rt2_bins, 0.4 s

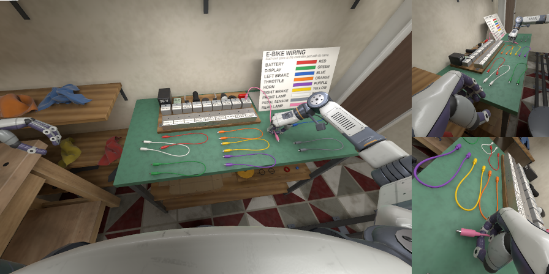R 548 -369 1, 5 -1 -100, 12 99 0, 0, tips 18 41 105, 20 50 107, 6 44 64, -10 42 57, -22 42 51. L 390 479 183, -25 -49 -84, -75 64 -15, 24, tips 15 -28 124, 21 -66 125, 4 -66 125, -12 -67 122, -27 -69 109. Base. Camera 125 -4 540, 61 -3 -79, -5 -100 0

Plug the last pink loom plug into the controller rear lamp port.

0 128 128 128 128 128 128 218 126 113 132 125 147 132 128 129 136 128 128 131 128 127 131 128 128 128 128 128 128 193 128 128 128 128 128 128 128 128 128 128 128 128 128 128 128 128 128 128
